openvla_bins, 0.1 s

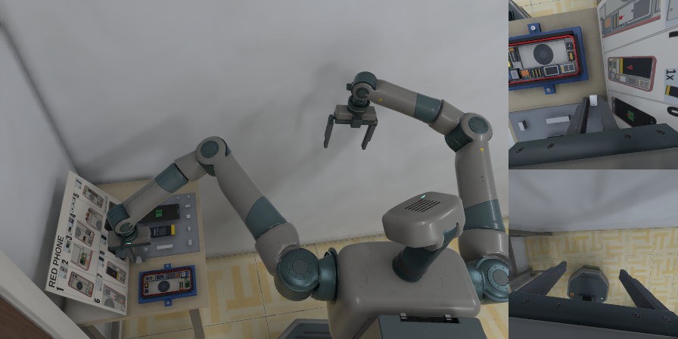R 331 -91 1329, -4 65 76, 100 4 2, 128. L -412 316 1298, -4 65 76, -98 11 -15, 23. Base. Camera 1225, 4 -65 -76

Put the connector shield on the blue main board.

128 128 128 128 128 128 255 128 128 127 128 128 128 46 128 128 128
